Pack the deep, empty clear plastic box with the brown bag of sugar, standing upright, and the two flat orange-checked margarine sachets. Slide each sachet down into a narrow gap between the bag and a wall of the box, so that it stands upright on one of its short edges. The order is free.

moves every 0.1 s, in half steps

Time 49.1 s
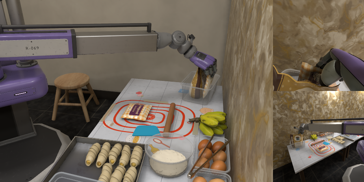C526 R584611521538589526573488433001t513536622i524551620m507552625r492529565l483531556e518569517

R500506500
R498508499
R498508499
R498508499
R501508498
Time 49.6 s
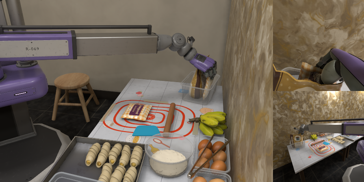C526 R584614521538589526573488433001t513536622i524551620m507552625r492529565l483531556e518572517

R501508498
R498508499
R498508499
R498508499
R500510500
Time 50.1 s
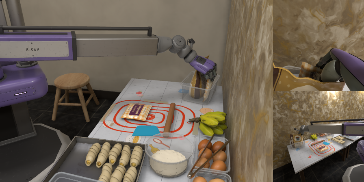C526 R584616521538589526573488433001t513536622i524551620m507552625r492529565l483531556e518574517

R498496499
hold
hold
hold
hold
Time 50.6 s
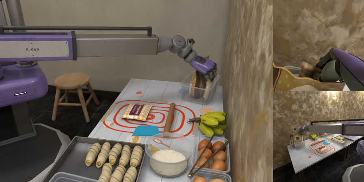C526 R584616521538589526573488433001t513536622i524551620m507552625r492529565l483531556e518574517

hold
R500498500
Rt503510496i499499500m499494496r500501500l500500502
Rt502499499i500509502m500506498r500500504l501499505
Rt502489500i501518503m500516499r499502510l499501511
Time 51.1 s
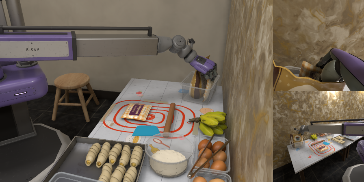C526 R584616521538589526573488433006t514535622i524556621m507556624r492529568l483530559e518574517

R498498499t501487500i500519502m500519499r499501507l499501512
Rt501487500i500514501m499515498r499501504l499502509
Rt500490500i499506500m499507499r500501503l500501505
Rt500493500i500501500m500501500r500501503
hold
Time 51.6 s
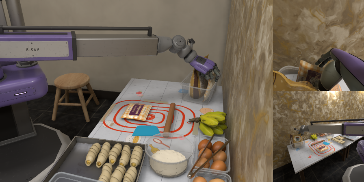C526 R584616521538589526573488433037t515520622i524572623m506573623r491531577l482532570e518574517

hold
hold
R498460499t501497500i500503500m500502500
R498424499t501495500i500504500m500504500
R498400499
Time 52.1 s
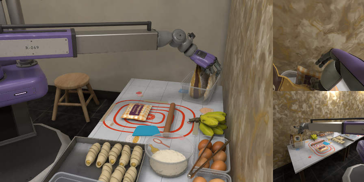C526 R584607521538589526573488433042t516518621i524575623m507575623r491531578l482532570e518568517

R498404501t500496501
R496404501t500498501
R492408498499496502500t500500501
R480428490502486509500t500503500
R463454483504474516500t500504500
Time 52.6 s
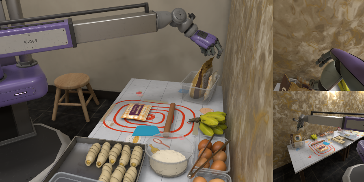C526 R581587520534590528577491437045t516516622i524576623m507576623r491531578l482532570e517548515

R442480477505458524500
R425500472504446530500
R413512469499436527500
R407516469494432521500
R403518470488430513500
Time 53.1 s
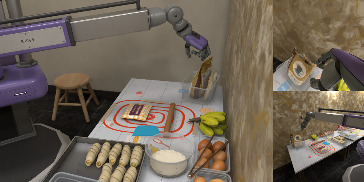C526 R561588514499594534598508480042t516519622i524576623m507576623r491531578l482532570e509542497

R401518469485430508500
R401518469484428504500
R400518471485428500500
R400522471486430498500
R400526473487432496500
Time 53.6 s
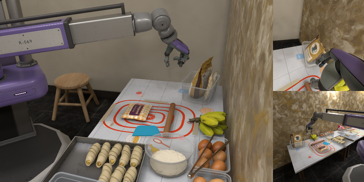C526 R536593506484597516593509537042t516519622i524576623m507576623r491531578l482532570e495544484

R406534473487436494500
R414544475490442493500
R423556478492448491500
R429562480494452492500
R431568480496454491500
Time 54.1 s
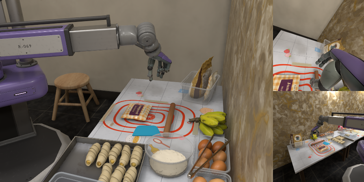C526 R516606500488599501567507574042t516519622i524576623m507576623r491531578l482532570e482553476

R433566481498456491500
R431566480499456489500
R431566478499454489500
R431564478501456490500
R437560480500458492500
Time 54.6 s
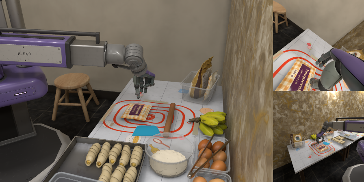C526 R500622495498600498536502593042t516519622i524576623m507576623r491531578l482532570e470568470

R456540485500472494500
hold
hold
hold
hold
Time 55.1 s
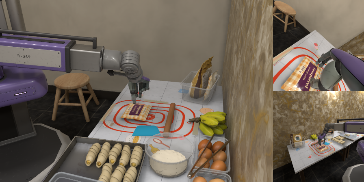C526 R496626494500600498527502596042t516519622i524576623m507576623r491531578l482532570e467572468

R500522500501500502500
R500544500
R500554500
R498542501500502500500
R498532499
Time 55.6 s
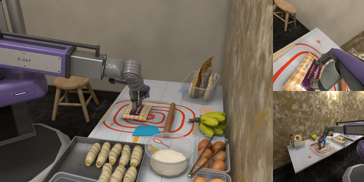C526 R496636494499600498528502596042t516519622i524576623m507576623r491531578l482532570e468580468

R498524499
R498514499
hold
hold
Rt499499499
R496500505500490500500m500502500
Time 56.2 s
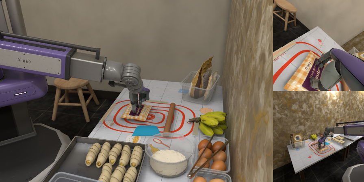C526 R496638494499600498528502596041t516519622i524576623m506575623r491531578l482532570e468582468

R492502512500476500500
R486502519500464500500t499500500m500503500
R484500520501462498500m500504501
R483498522500462500500
R483500522500462500500m500505502
